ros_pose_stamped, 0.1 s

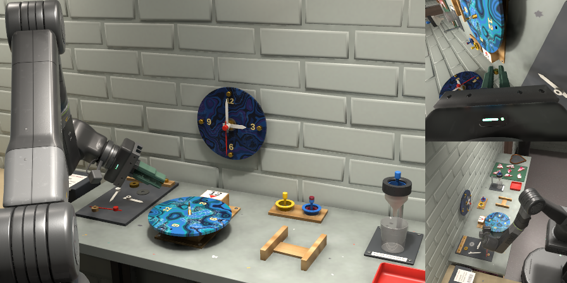R 616 141 83, 42 -74 -53, -2 57 -82, 11. Base. Camera -513 -598 649, 84 44 -33, 45 -89 -4
pose: {position: {x: 0.6159, y: 0.1406, z: 0.0827}, orientation: {x: -0.110, y: 0.867, z: -0.449, w: 0.185}}
gripper: {position: 0.0108}
base: {forward: 0.0000, left: 0.0000, turn_left: 0.000}

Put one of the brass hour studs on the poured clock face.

pose: {position: {x: 0.6063, y: 0.1370, z: 0.0867}, orientation: {x: -0.266, y: 0.801, z: -0.514, w: 0.151}}
gripper: {position: 0.0080}
